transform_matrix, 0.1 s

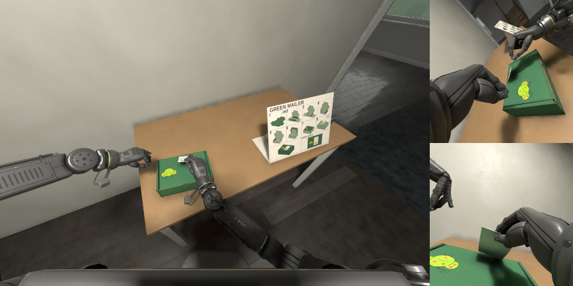R 474 119 149, 66 60 -46, 60 -4 80, 0, tips 13 36 103, 20 44 105, 6 44 105, -9 36 47, -18 35 42. L 440 271 172, 17 -20 -97, -61 75 -26, 0, tips 12 -37 104, 18 -43 106, 3 -41 105, -11 -42 102, -24 -74 92. Base. Head 0 49. Camera 129 2 663, 66 0 -75, 0 -100 0
right matrix: -0.456 0.600 0.657 0.474 0.802 -0.043 0.596 0.119 0.386 0.799 -0.462 0.149; gripper: 0.000; thumb: 0.013 0.036 0.103; index: 0.020 0.044 0.105; middle: 0.006 0.044 0.105; ring: -0.009 0.036 0.047; little: -0.018 0.035 0.042
left matrix: -0.775 -0.610 0.166 0.440 -0.632 0.749 -0.198 0.271 -0.003 -0.258 -0.966 0.172; gripper: 0.000; thumb: 0.012 -0.037 0.104; index: 0.018 -0.043 0.106; middle: 0.003 -0.041 0.105; ring: -0.011 -0.042 0.102; little: -0.024 -0.074 0.092
base: 0.000 0.000 0.000
head: 0.000 0.851

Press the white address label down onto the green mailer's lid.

right matrix: -0.440 0.645 0.625 0.462 0.802 -0.031 0.597 0.114 0.404 0.763 -0.504 0.125; thumb: 0.015 0.057 0.093; index: 0.017 0.031 0.098; middle: 0.004 0.034 0.100; ring: -0.008 0.036 0.047; little: -0.018 0.035 0.043
left matrix: -0.841 -0.525 0.133 0.478 -0.542 0.817 -0.199 0.254 -0.004 -0.239 -0.971 0.158; gripper: 0.001; thumb: 0.013 -0.038 0.103; index: 0.018 -0.040 0.105; middle: 0.004 -0.040 0.105; ring: -0.011 -0.043 0.102; little: -0.023 -0.074 0.092
head: -0.001 0.851
